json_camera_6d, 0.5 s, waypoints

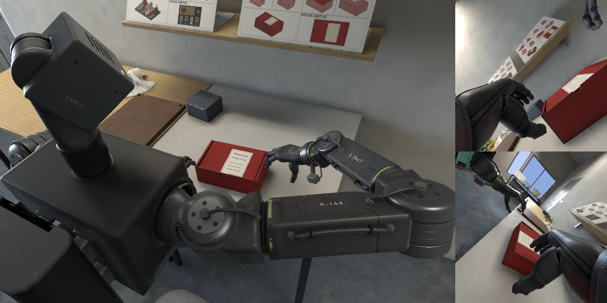R 153 60 891, -12 61 78, -81 -51 28, 70, tips 13 -2 105, 17 81 106, 3 80 106, -11 81 102, -23 81 90. L -118 69 969, 33 0 95, -19 98 7, 49, tips 13 -8 104, 18 -70 105, 3 -70 105, -10 -71 102, -23 -72 92. Base. Camera 817, -8 -72 -69
{"right": {"position": [0.153, 0.060, 0.891], "rotation": [-0.575, 0.602, -0.554, -0.810, -0.514, 0.281], "gripper": 0.070, "thumb": [0.013, -0.002, 0.105], "index": [0.017, 0.081, 0.106], "middle": [0.003, 0.080, 0.106], "ring": [-0.011, 0.081, 0.102], "little": [-0.023, 0.081, 0.090]}, "left": {"position": [-0.118, 0.069, 0.969], "rotation": [0.926, 0.201, -0.318, -0.189, 0.980, 0.069], "gripper": 0.049, "thumb": [0.013, -0.008, 0.104], "index": [0.018, -0.070, 0.105], "middle": [0.003, -0.070, 0.105], "ring": [-0.010, -0.071, 0.102], "little": [-0.023, -0.072, 0.092]}, "base": [0.000, 0.000, 0.000]}

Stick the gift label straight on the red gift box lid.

{"right": {"position": [0.163, 0.061, 0.885], "rotation": [-0.590, 0.587, -0.554, -0.796, -0.537, 0.279], "gripper": 0.070, "thumb": [0.013, -0.002, 0.105], "index": [0.017, 0.081, 0.106], "middle": [0.003, 0.080, 0.106], "ring": [-0.011, 0.081, 0.102], "little": [-0.023, 0.082, 0.089]}, "left": {"position": [-0.120, 0.068, 0.969], "rotation": [0.928, 0.198, -0.315, -0.186, 0.980, 0.069], "gripper": 0.050, "thumb": [0.013, -0.008, 0.104], "index": [0.018, -0.070, 0.105], "middle": [0.003, -0.071, 0.105], "ring": [-0.010, -0.071, 0.102], "little": [-0.023, -0.072, 0.092]}, "base": [0.000, 0.000, 0.000]}
